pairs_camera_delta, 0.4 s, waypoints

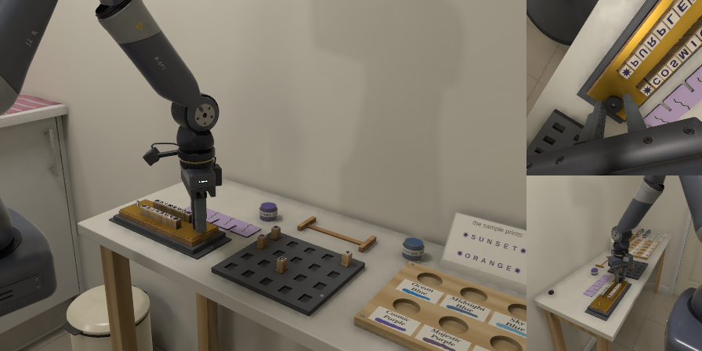R -127 91 1003, -1 94 35, -31 -34 89, 28. Camera 493, 1 -93 -36

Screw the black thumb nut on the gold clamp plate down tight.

position x=+0 y=+0 z=+0 rotation rx=-0.2 ry=+15.3 rz=+5.8 grip=-8
